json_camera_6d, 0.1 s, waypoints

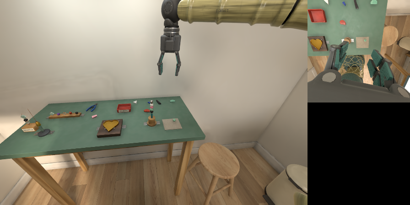R 72 -152 555, 0 85 52, 98 10 -17, 64. Camera 469, 0 -85 -53
{"arm": {"position": [0.072, -0.152, 0.555], "rotation": [0.202, -0.514, 0.833, 0.979, 0.104, -0.173], "gripper": 0.064}}

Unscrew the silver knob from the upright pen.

{"arm": {"position": [0.052, -0.136, 0.558], "rotation": [0.416, -0.477, 0.774, 0.909, 0.216, -0.355], "gripper": 0.064}}
